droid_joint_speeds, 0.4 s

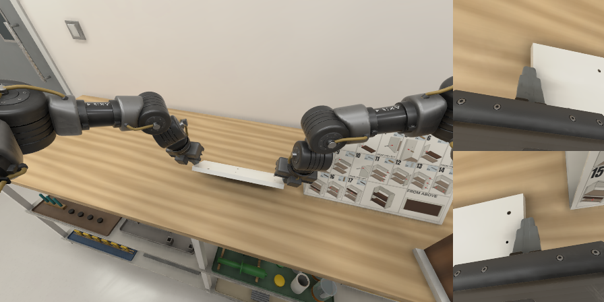R joints 101 35 -113 120 -70 -23 11, 533 -240 79, 40 -2 -92, -29 -95 -10, 0. L joints 98 16 -111 86 -51 -4 -40, 641 70 80, 32 -25 -91, -37 -92 12, 0. Torso joints 743. Base. Head -4 42. Camera 134 -7 586, 74 -6 -67, -8 -100 0

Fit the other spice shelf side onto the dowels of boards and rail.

[0.10, 0.29, 0.09, 0.02, 0.02, 0.98, -0.17, 1.00, 0.10, -0.31, 0.04, -0.24, -0.58, 0.83, 0.17, 1.00, 0.003, 0.000, 0.000, 0.000, 0.00, 0.00]
